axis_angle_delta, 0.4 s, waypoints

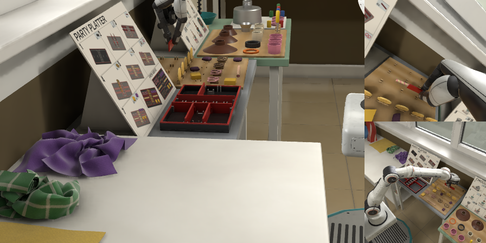R 748 -224 839, 2 -1 -100, 100 2 2, 0, tips 22 53 177, 24 72 178, 9 64 89, -14 61 79, -31 60 72. Base. Camera 169 1582 1266, 27 -89 -35, -96 -28 -4

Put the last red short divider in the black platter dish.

position: -10.3 10.2 0.0; rotation: 0.01 0.19 -0.98 1.5; thumb: 0.2 1.6 -0.5; index: 0.1 -0.7 -0.2; middle: 0.0 0.0 0.0; ring: 0.0 0.0 0.0; little: 0.1 -0.1 0.1
base: 0.0 0.0 0.0
